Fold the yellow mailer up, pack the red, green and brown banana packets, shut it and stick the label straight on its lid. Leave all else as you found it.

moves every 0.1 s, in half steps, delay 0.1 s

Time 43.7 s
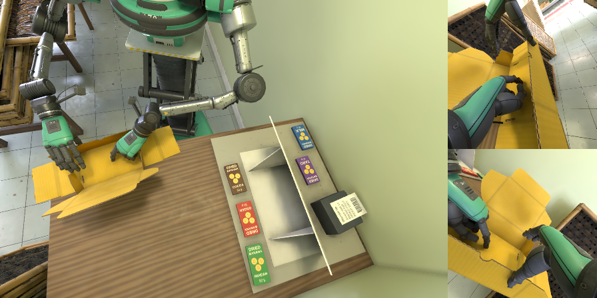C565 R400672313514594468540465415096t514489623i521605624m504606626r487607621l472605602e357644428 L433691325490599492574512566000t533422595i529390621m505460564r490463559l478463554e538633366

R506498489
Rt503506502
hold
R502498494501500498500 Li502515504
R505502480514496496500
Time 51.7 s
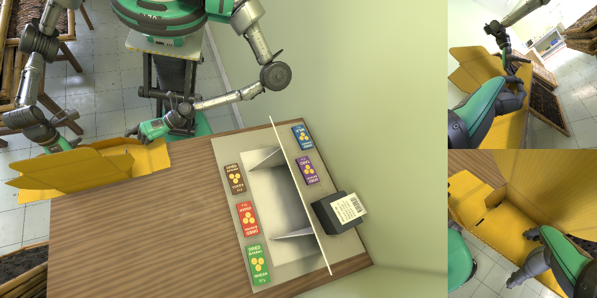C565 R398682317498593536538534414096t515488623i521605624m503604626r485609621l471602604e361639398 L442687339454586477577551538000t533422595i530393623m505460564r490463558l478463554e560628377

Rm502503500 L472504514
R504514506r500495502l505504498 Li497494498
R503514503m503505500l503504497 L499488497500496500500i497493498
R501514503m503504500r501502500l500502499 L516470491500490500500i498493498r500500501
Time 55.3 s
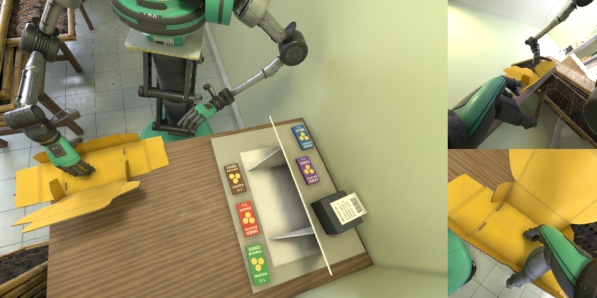C565 R398682317499594534539532413096t515488623i521605624m504606625r488607622l472604602e361639399 L485696363444561444544579543083t519499626i522394624m504407626r488415624l474428611e578623408

Lm500489499r500488498l501485494
Rt500502500 Ll500493496
Rt500502501 Ll500494497
Ll499496498
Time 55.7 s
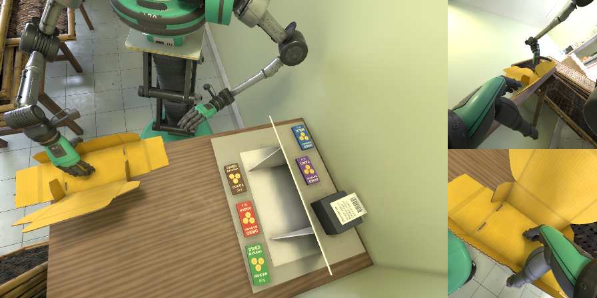C565 R398682317499594534539532413096t516490623i521605624m504606625r488607622l472604602e361639399 L485696363444561444544579543096t515512623i521394624m504394625r488393622l472398603e578623408

Rt500502500
hold
Rt499502500
Rt499502501m500507500
hold
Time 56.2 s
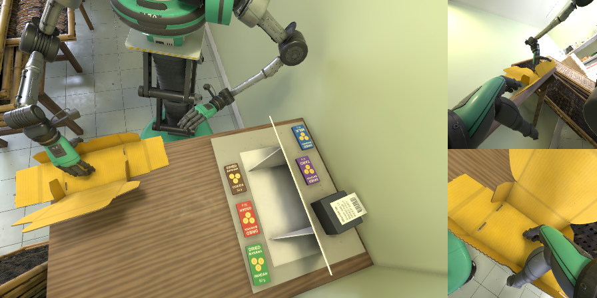C565 R398682317499594534539532413096t515491623i521605624m504606625r488607622l472604602e361639399 L485696363444561444544579543096t515512623i521394624m504394625r488393622l472396602e578623408

hold
hold
Rt500501500m501507499
hold
hold
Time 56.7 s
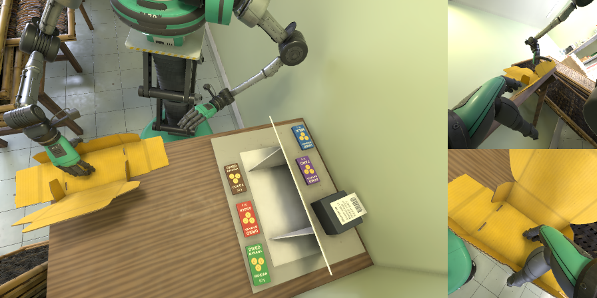C565 R398682317499594534539532414096t515491623i521605624m504606625r488607622l472604602e361639399 L485696363444561444544579543096t515512623i521394624m504394625r488393622l472396602e578623408

hold
hold
hold
Rt501501500
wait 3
Rt500501501
R506516506
R519516513508496501500
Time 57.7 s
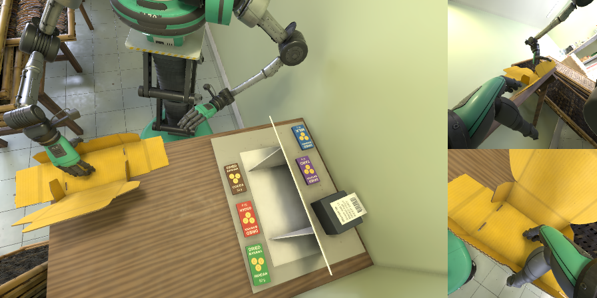C565 R398682317499594534539532414096t516491623i521605624m504606625r488607622l472604602e361639399 L485696363444561444544579543096t515512623i521394624m504394625r488393622l472396602e578623408

R533516520508494501500t500502500
R540516524508492501500
R539516528508488501500m504504501
R533516533508484501500m505502501
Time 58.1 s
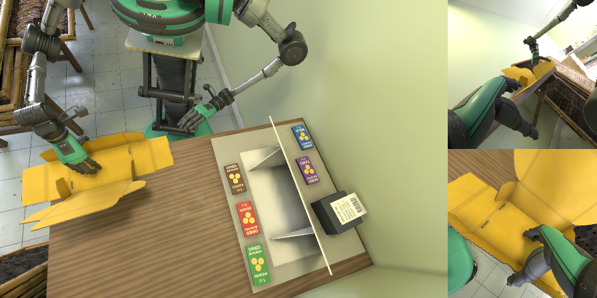C565 R404682320497594534541532415096t516492623i521605624m501611624r488607622l472604602e362640400 L485696363444561444544579543096t515512623i521394624m504394625r488393622l472396602e578623408

R524516534509484499500
R513516524m506499502
Rt500498500m505497502
Rt500496500m504496502
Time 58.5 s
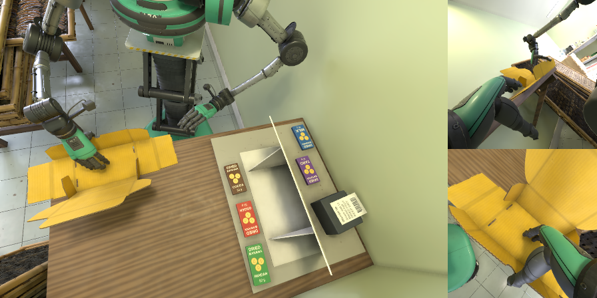C565 R408682324495594533547531418096t515492623i521605624m504613624r488607622l472604602e362641402 L485696363444561444544579543096t515512623i521394624m504394625r488393622l472396602e578623408

Rm504494502
Rm504493502 Lt501500500i500499500
Rm504492502 Lt523485503i501491496m500495500r500499500
R501516509 Lt552455494i502481490m500481496r499490497l499497498
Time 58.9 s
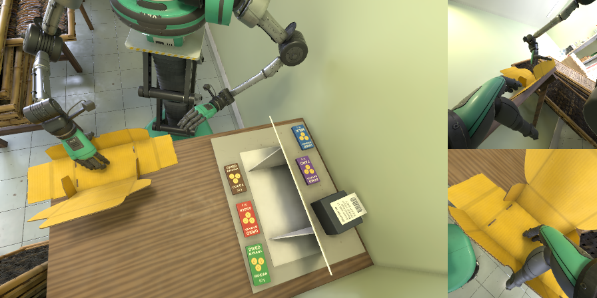C565 R408682324495594534547532418096t515486622i521605624m506610624r488607622l472604602e362641402 L485696363444561444544579543096t516512623i521393624m504393625r488393622l472396602e578623408

Rm501493503 Lt558426475i504469478m500467488r497480491l495492494
R500516506508498503500 Lt531411456i505468475m500466484r496475486l491486488
Rt500503501m500493503 Lt492423456i504480482m500477486r496474481l491486487
R499516508 Lt478453471m500486489r498483487l494491491
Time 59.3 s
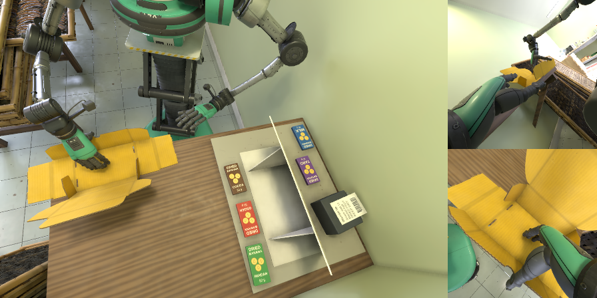C565 R408682324495594533548532418096t515486622i521605624m506608625r488607622l472604602e362641401 L485696363444561444544579543054t579429594i526362604m504357612r484371611l465385594e578623408

Rm499493502 Lt485482489m500494494r499494495l497495494
Rt500504501 Lt493499502i501504504m500512508r500503503
Rm499492502 Lt495509512i501514512m500565521r502536520l500512509
Rm498492502 Lt487516517i502518514m501604490r505585507l508554517
